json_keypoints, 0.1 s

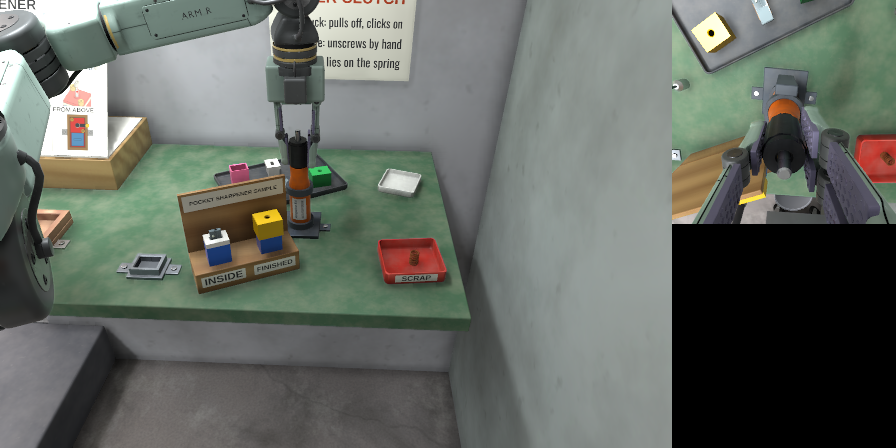R 723 51 909, 0 0 -100, 58 -81 0, 29. Base. Camera 131 -399 1290, 69 44 -58, 54 -84 1
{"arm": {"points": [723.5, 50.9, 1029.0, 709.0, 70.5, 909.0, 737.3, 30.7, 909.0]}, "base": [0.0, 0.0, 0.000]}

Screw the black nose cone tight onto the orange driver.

{"arm": {"points": [723.1, 50.6, 1031.0, 717.0, 68.6, 911.0, 728.4, 32.4, 911.0]}, "base": [0.1, 0.0, 0.000]}
